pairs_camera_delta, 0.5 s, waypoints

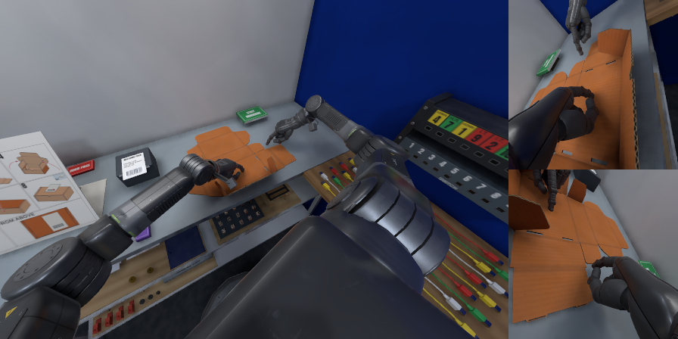R 125 -123 801, -8 63 77, -99 -15 2, 0, tips 32 78 95, 29 110 122, 5 40 64, -10 37 59, -22 38 54. L -91 45 676, 4 59 81, -47 72 -51, 0, tips 33 -78 95, 29 -111 121, 6 -40 64, -10 -38 59, -22 -38 55. Base. Head -42 49. Camera 1404, 1 -64 -77

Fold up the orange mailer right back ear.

R: position x=-8 y=-7 z=+11 rotation rx=+0.3 ry=+0.1 rz=+0.0 thumb thumb_x=+0 thumb_y=-1 thumb_z=+1 index index_x=+0 index_y=+1 index_z=-1 middle middle_x=+0 middle_y=+0 middle_z=+0 ring ring_x=+0 ring_y=+0 ring_z=+0 little little_x=+0 little_y=+0 little_z=+0 | L: position x=-5 y=+16 z=+8 rotation rx=-3.2 ry=-2.3 rz=+2.1 thumb thumb_x=+1 thumb_y=-1 thumb_z=-1 index index_x=-3 index_y=+32 index_z=+6 middle middle_x=+0 middle_y=+0 middle_z=+0 ring ring_x=+0 ring_y=+1 ring_z=+0 little little_x=+0 little_y=+0 little_z=+1 | base forward=+0 left=+0 turn_left=+0.0 | head pan=+0.2 tilt=+0.0
